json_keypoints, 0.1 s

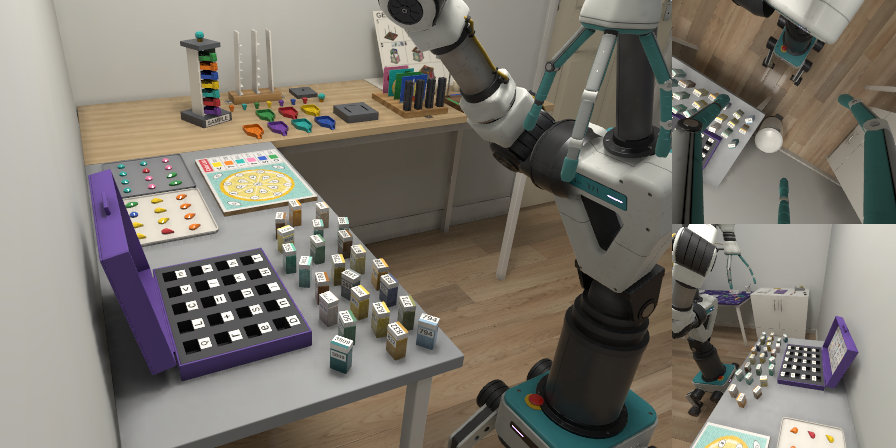R 350 95 339, 0 0 -100, 0 100 0, 175, tips 0 -96 200, 83 48 200, -83 48 200. Base. Camera 947 534 594, -42 -76 -49, -88 47 3
{"arm": {"points": [350.3, 95.2, 458.6, 349.9, -2.0, 338.4, 350.0, 192.9, 338.8], "thumb": [0.0, -96.2, 199.6], "index": [83.2, 48.0, 199.6], "middle": [-83.2, 48.0, 199.6]}, "base": [0.0, 0.0, 0.000]}

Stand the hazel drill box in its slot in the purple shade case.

{"arm": {"points": [360.6, 82.2, 455.8, 357.6, -13.3, 335.5, 362.7, 178.3, 336.0], "thumb": [0.0, -91.2, 199.6], "index": [78.2, 45.0, 199.6], "middle": [-78.2, 45.0, 199.6]}, "base": [0.0, -0.1, 0.000]}
